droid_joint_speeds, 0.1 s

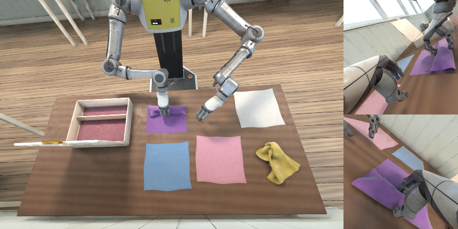R joints 51 26 -69 104 19 -87 83, 623 -6 20, 0 0 -100, 100 -1 0, 44, tips 13 18 134, 25 78 136, 7 78 136, -12 77 132. L joints 41 58 -51 100 80 -24 -14, 705 211 68, 27 -32 -91, -58 70 -42, 42, tips 14 -22 134, 25 -80 135, 6 -80 135, -11 -81 131. Torso joints 709. Base. Camera 1143 103 999, -44 -7 -89, 1 100 -9

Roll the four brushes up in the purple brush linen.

[0.00, 0.00, 0.00, 0.00, 0.00, 0.00, 0.00, 0.74, 0.004, 0.019, -0.003, 0.000, -0.013, 0.001, 0.000, -0.011, 0.001, 0.000, 0.000, 0.000, 0.00, 0.00, 0.00, 0.00, 0.00, 0.00, 0.00, 0.59, 0.000, 0.000, 0.000, 0.000, 0.000, 0.000, 0.000, 0.000, 0.000, 0.000, 0.000, 0.000, 0.000, 0.000, 0.000, 0.00]
